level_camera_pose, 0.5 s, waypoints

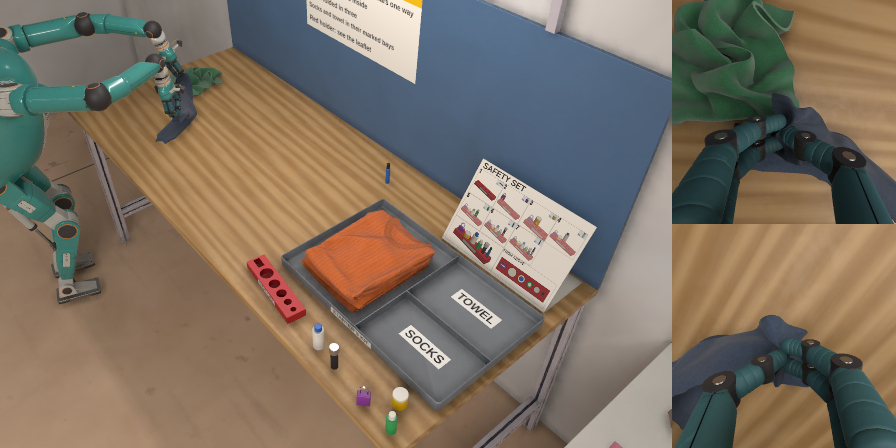R -646 1386 2167, 17 98 7, -23 11 -97, 0, tips 0 -6 143, 12 6 145, -12 6 145. L -684 1378 2456, 30 95 11, 65 -12 -75, 0, tips 0 5 142, 12 -6 144, -12 -7 144. Base. Camera 1488, -1 68 74, 100 1 0
R338847792517598507477511403000t500500500i500500500m500500500 L329845864530595511565488425000t500500500i500500500m500500500 B500500500

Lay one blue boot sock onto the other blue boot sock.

R330855790507600504477506403000t500515492i500487494m500487494 L320854862514599506567495426000t500488494i500511495m500510495
